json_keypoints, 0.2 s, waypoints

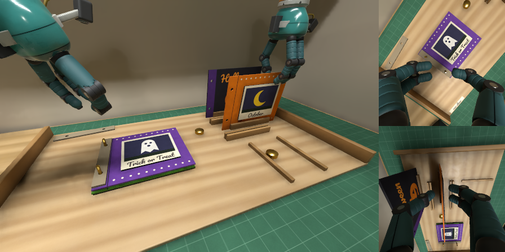R 526 -382 153, -1 0 -100, -100 -2 1, 26, tips 0 -22 145, 12 21 147, -12 21 146. L 471 47 144, 20 -26 -94, -81 -58 -1, 34, tips 0 26 129, 12 -25 131, -12 -25 131. Base. Head -19 30. Camera 193 -29 246, 82 -28 -50, -32 -95 0
{"right": {"points": [527.8, -382.3, 273.4, 549.2, -381.8, 153.0, 502.9, -382.6, 153.7], "thumb": [0.0, -22.4, 145.0], "index": [11.5, 20.8, 146.5], "middle": [-11.5, 21.2, 146.3]}, "left": {"points": [446.8, 78.6, 257.0, 449.3, 31.7, 143.3, 493.2, 63.2, 144.1], "thumb": [0.0, 26.1, 129.5], "index": [11.5, -25.1, 130.8], "middle": [-11.5, -25.0, 130.6]}, "base": [0.0, 0.0, 0.000], "head": [-0.324, 0.525]}

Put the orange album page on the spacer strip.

{"right": {"points": [527.8, -382.2, 273.7, 549.0, -381.8, 153.4, 503.1, -382.6, 154.0], "thumb": [0.0, -22.2, 144.9], "index": [11.5, 21.2, 146.4], "middle": [-11.5, 20.5, 146.2]}, "left": {"points": [433.9, 82.4, 278.0, 440.0, 31.8, 166.0, 491.1, 48.6, 174.4], "thumb": [0.0, 26.0, 129.5], "index": [11.5, -25.2, 130.7], "middle": [-11.5, -25.1, 130.5]}, "base": [0.1, 0.0, 0.000]}
